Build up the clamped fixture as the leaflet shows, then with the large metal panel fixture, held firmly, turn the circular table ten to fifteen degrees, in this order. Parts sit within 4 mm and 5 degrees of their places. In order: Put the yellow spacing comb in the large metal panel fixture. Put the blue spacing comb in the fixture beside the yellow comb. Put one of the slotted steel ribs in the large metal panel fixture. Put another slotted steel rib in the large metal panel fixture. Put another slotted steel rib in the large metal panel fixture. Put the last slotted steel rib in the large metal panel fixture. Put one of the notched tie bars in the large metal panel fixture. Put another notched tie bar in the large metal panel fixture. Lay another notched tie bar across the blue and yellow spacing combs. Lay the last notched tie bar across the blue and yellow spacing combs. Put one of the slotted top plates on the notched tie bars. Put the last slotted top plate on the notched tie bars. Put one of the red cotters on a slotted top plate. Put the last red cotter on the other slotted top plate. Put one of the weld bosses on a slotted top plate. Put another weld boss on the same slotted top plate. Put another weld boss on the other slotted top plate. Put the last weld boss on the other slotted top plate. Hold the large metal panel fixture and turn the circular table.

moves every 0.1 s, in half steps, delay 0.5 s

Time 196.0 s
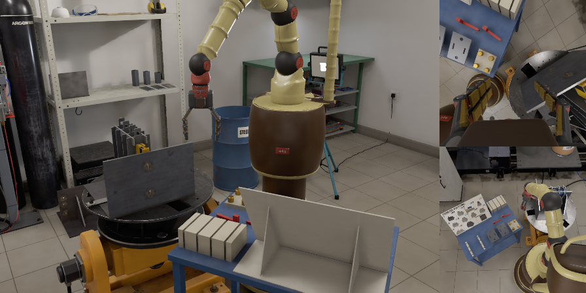C520 R483627629500600500400500503104e536485683

R602566458498522499500
R600568457498514499500
R596568457
R586564461
R573558467
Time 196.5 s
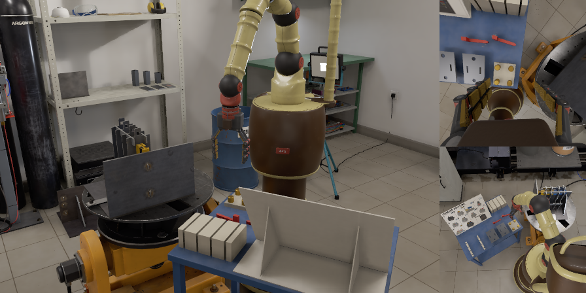C520 R510645618499600501406499535104e544491671

R556546473497500498500
R541538482
R522528490
R512520496
hold
